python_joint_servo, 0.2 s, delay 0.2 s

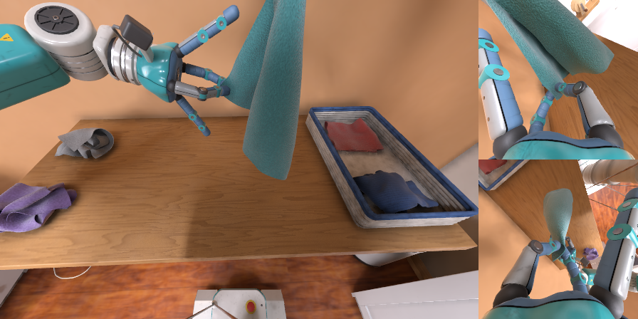R joints 112 42 -89 103 116 -74 -29, 393 -49 385, 1 9 -100, -31 95 8, 0, tips 0 -5 121, 98 0 106, 0 9 122, -97 0 107. L joints 33 34 -41 95 -72 49 -155, 433 24 219, 1 -95 -30, -100 -1 0, 0, tips 0 2 120, 98 0 107, 0 -12 123, -99 0 106. Torso joints 631. Base. Head 0 48. Camera 155 0 354, 67 0 -74, 0 -100 0
right.servo_j([1.956, 0.736, -1.550, 1.803, 2.016, -1.284, -0.504])
right.gripper.move(0.000)
right.move_thumb(0.000, -0.005, 0.121)
right.move_index(0.098, 0.000, 0.106)
right.move_middle(0.000, 0.009, 0.122)
right.move_ring(-0.097, 0.000, 0.107)
left.servo_j([0.578, 0.592, -0.720, 1.654, -1.262, 0.854, -2.701])
left.gripper.move(0.000)
left.move_thumb(0.000, 0.002, 0.120)
left.move_index(0.098, 0.000, 0.107)
left.move_middle(0.000, -0.012, 0.123)
left.move_ring(-0.099, 0.000, 0.106)
torso.move(0.631)
base.move(0.000, 0.000, 0.000)
head.move(0.001, 0.838)

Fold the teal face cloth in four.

right.servo_j([1.935, 0.725, -1.514, 1.793, 1.994, -1.322, -0.744])
right.move_thumb(0.000, 0.002, 0.117)
right.move_index(0.099, 0.000, 0.106)
right.move_middle(0.000, -0.002, 0.116)
right.move_ring(-0.098, 0.000, 0.106)
left.servo_j([0.561, 0.577, -0.706, 1.638, -1.237, 0.861, -2.738])
left.move_thumb(0.000, -0.002, 0.118)
left.move_index(0.099, 0.000, 0.106)
left.move_middle(0.000, 0.001, 0.117)
head.move(0.002, 0.838)
